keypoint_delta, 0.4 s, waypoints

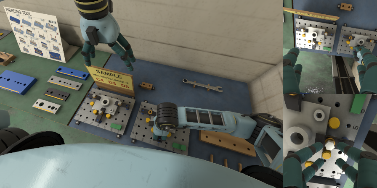R 82 571 117, 0 100 0, -7 0 -100, 26, tips 19 -21 131, 19 21 131, -19 20 131, -19 -20 131. L -95 257 261, 0 100 0, 99 0 -15, 112, tips 19 66 131, 19 -66 131, -19 -66 131, -19 66 131. Base. Camera 653, 0 87 49, 100 0 0

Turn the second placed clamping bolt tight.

R508499484464501478537501522t500500500i500500500m500500500r500500500 L501500500500500499500500499 B500500500
